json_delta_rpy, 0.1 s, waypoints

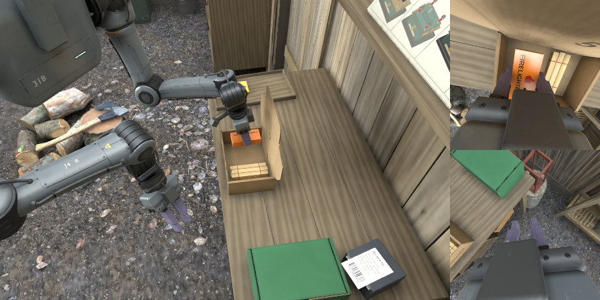R 529 -101 212, 58 -10 -81, -2 -99 11, 26. L 462 336 103, 16 15 -98, 67 -74 -1, 51. Base. Camera 883 -363 989, -39 52 -76, 83 55 -5

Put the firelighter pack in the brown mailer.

{"right": {"position": {"x": -0.3, "y": 0.3, "z": -0.5}, "rotation": {"roll": 0.1, "pitch": 0.0, "yaw": 0.1}}, "left": {"position": {"x": 5.5, "y": -8.3, "z": -4.0}, "rotation": {"roll": -0.5, "pitch": 0.3, "yaw": -2.3}, "grip": 0.52}, "base": {"forward": 0.1, "left": 0.0, "turn_left": 0.0}}
